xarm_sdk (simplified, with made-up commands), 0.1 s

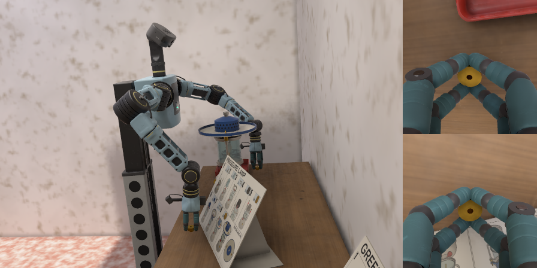R 184 -477 800, -11 11 -99, -8 99 12, 0, tips 19 -6 131, 19 7 131, -19 6 131, -19 -7 131. L 495 176 800, 0 -16 -99, 26 95 -16, 0, tips 19 5 131, 19 -7 131, -19 -6 131, -19 6 132. Base. Camera 342 -1699 1414, -7 97 -21, 99 5 -9
right.set_servo_cartesian([184.0, -477.2, 800.4, 173.1, -5.7, -174.7])
right.set_gripper_position(0)
right.move_thumb(19.1, -5.6, 130.9)
right.move_index(18.6, 7.2, 131.0)
right.move_middle(-18.6, 6.5, 131.0)
right.move_ring(-18.6, -6.6, 131.1)
left.set_servo_cartesian([495.3, 175.9, 799.8, -171.0, 2.2, 165.0])
left.set_gripper_position(0)
left.move_thumb(19.1, 5.4, 131.1)
left.move_index(18.6, -7.2, 131.4)
left.move_middle(-18.6, -6.4, 131.0)
left.move_ring(-18.6, 5.9, 131.5)
base.move(0.0, 0.0, 0.0)

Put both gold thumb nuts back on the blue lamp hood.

right.set_servo_cartesian([193.0, -457.5, 844.4, 173.2, -5.5, -148.0])
right.move_thumb(18.9, -0.5, 128.8)
right.move_index(18.6, -0.8, 127.9)
right.move_middle(-18.6, -1.3, 127.9)
right.move_ring(-18.6, 1.7, 128.0)
left.set_servo_cartesian([484.8, 165.5, 858.2, -171.5, 2.1, 164.7])
left.move_thumb(18.9, 0.0, 128.9)
left.move_index(18.6, 1.7, 127.9)
left.move_middle(-18.6, 2.0, 128.0)
left.move_ring(-18.6, -3.3, 127.3)
base.move(0.1, 0.0, 0.0)
